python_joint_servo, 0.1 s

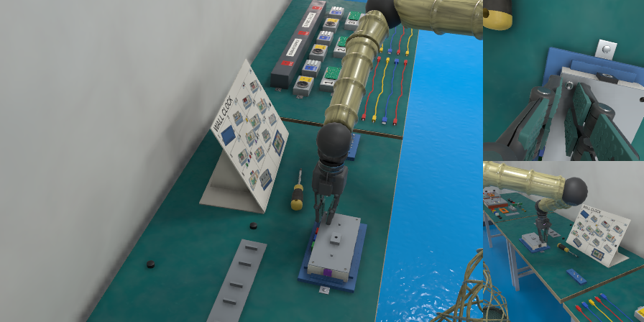R joints 78 39 69 118 -113 -69 2, 560 -77 64, 0 2 -100, -99 12 0, 16. Torso joints 823. Base. Camera 480 1161 1105, 20 -79 -58, -97 -25 0
arm.servo_j([1.363, 0.682, 1.210, 2.060, -1.967, -1.209, 0.027])
arm.gripper.move(0.016)
torso.move(0.823)
base.move(0.000, 0.000, 0.000)

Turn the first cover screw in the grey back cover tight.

arm.servo_j([1.413, 0.669, 1.146, 2.073, -1.948, -1.169, -0.414])
